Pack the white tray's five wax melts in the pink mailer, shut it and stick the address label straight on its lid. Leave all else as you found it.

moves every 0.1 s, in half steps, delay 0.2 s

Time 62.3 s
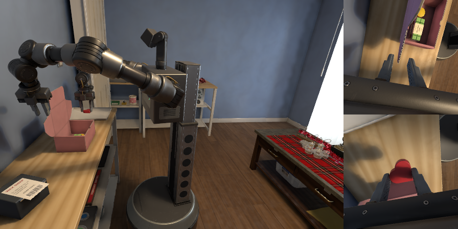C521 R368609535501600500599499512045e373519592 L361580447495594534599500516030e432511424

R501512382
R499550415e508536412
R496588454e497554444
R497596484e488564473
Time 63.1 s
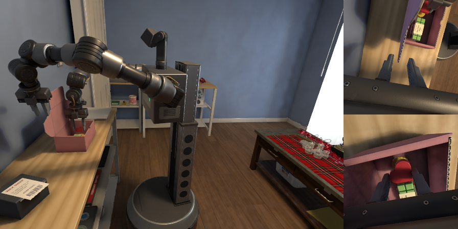C521 R370627502500600500599500516045e374533559 L361580447494594534599500517030e432511423

R500508500
hold
hold
hold
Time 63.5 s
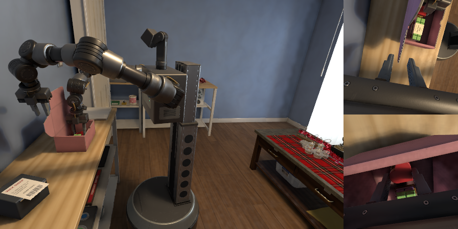C521 R370634503500600500599500517045e373537558 L361580447494594534599500517030e432511424

hold
R500500500500500500513
hold
hold
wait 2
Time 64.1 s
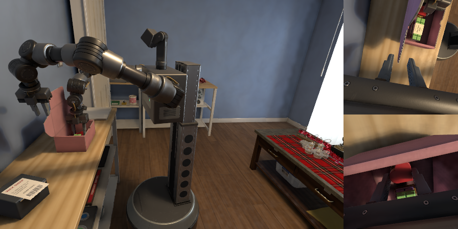C521 R370634503500600500599500517049e373537558 L361580447494594534599500517030e432511424

hold
R500484500
R500456500
R499422502
R501392503
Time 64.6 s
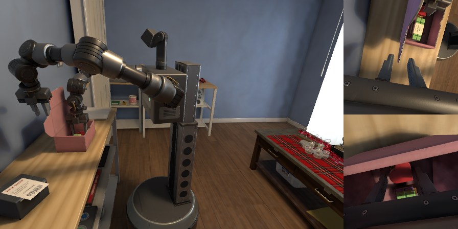C521 R370631503500600500599500517058e374535559 L361580447494594534599500517030e432511424

R503388509500488500500
R508408521496464501500
R510432535494442500500e510440554
R510446541492426499500e507446561
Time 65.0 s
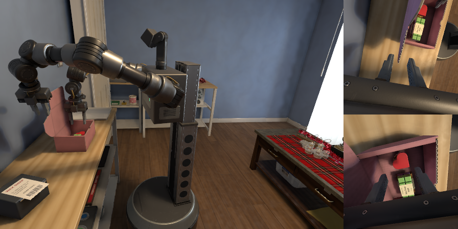C521 R370611504500600499597500523058e376521564 L362580447494594534599500517030e432511424

R512454546491418501500e507454568
R514456547491416503500
R514456547490416505500
R512456546490418505500
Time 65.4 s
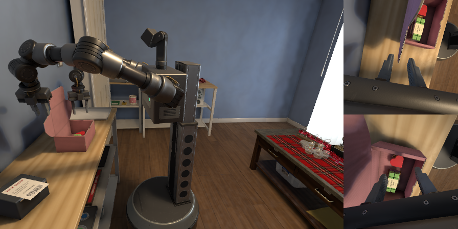C521 R373599513501600493571504570058e378511579 L361580447494594534599500517030e432511423

R510458547491418508500
R508458545491418510500e520470568
R504460539491416510500e521472564
R496466532490416511500e517482556
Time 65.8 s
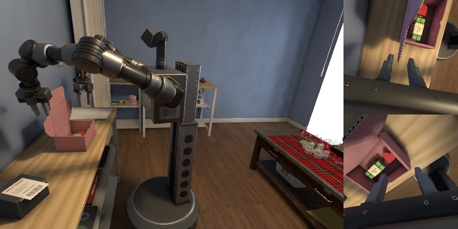C521 R375590522502599487519513597058e381504594 L361580447494594534599500517030e432511424

R486472525487416513500e513490549
R475476519489418513500
R465480511489418515500
R459486503488420517500 L500500500
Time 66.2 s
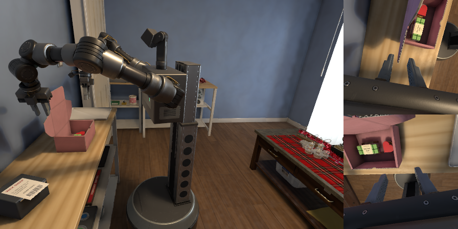C521 R374583529503598480459520589058e384501604 L362580447494594534599500517030e432511423

R448490498487418519500
R442494491487418521500e499500496
R436498489486418523500e497500489
R435498487486420523500e495502484
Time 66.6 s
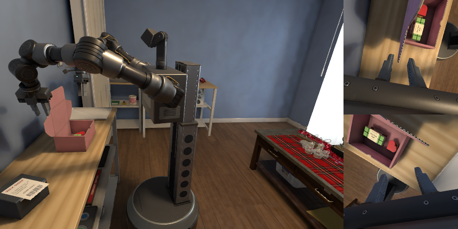C521 R364581529505596474415517549058e384502606 L361580447494594534599500517030e432511424

R441498489489428522500
R451500490489442520500
R468500494493462515500
R486500498497482508500
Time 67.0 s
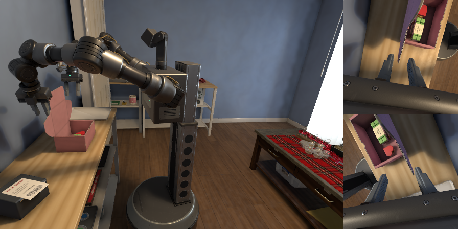C521 R351580527506595468400505496058e383503602 L361580447494594534599500517030e432511424

hold
hold
hold
hold
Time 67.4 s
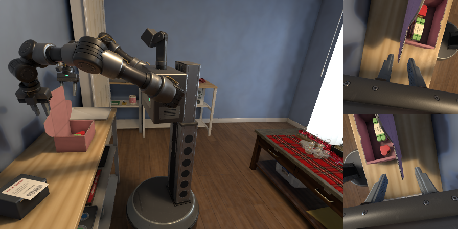C521 R348580526506594467401500483058e383503601 L361580447494594534599500517030e432511424

R502514494500500500472 L500514506
R504530489 L498530512
R502540486 L498540514
R501540485 L498542514
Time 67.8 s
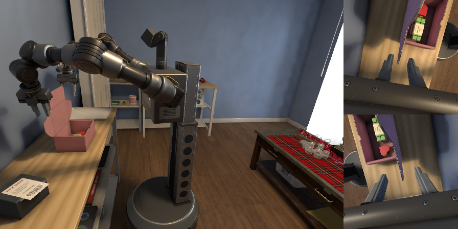C521 R349583525506594467401500484050e382504601 L361583449494594534599500516030e431513423

R502538486 L499538515
R504532489 L500530513
R504518495 L500518506
R501506498 L499506502
